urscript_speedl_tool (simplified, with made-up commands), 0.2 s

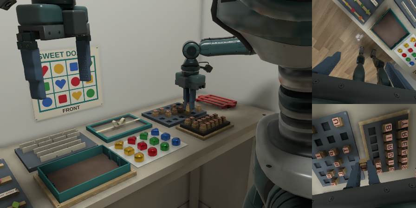R 124 322 952, 0 100 1, 66 1 -75, 17. L -156 103 431, 0 100 0, 34 0 94, 110. Base. Camera 398, 0 32 95, 100 1 0

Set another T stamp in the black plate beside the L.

right: speedl(in_tool([-0.007, 0.130, 0.017, 0.00, 0.00, 0.00]), a=5)
right: rq_move(255)
left: speedl(in_tool([0.000, 0.000, 0.000, 0.00, 0.00, 0.00]), a=5)
left: rq_move(0)
set_base([0.000, 0.000, 0.00])
